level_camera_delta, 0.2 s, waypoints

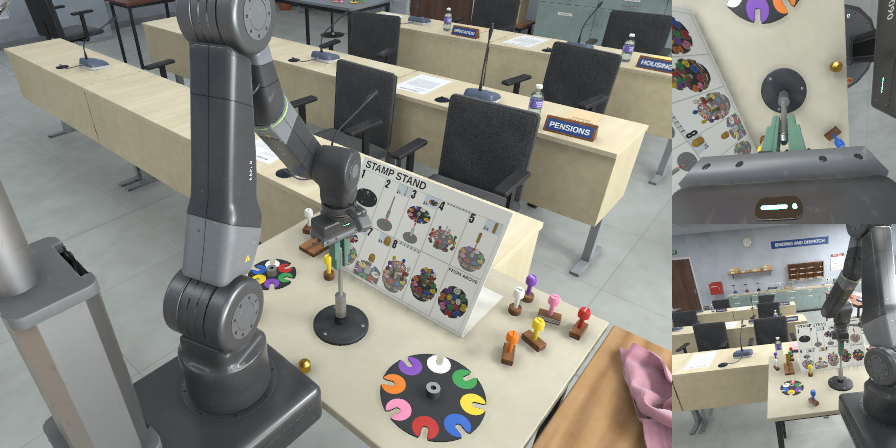R -3 662 858, 0 100 0, -80 0 -60, 10. Base. Camera 850, -1 55 83, 100 2 0

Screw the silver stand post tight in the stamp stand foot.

R501499500500560500491 B500499500
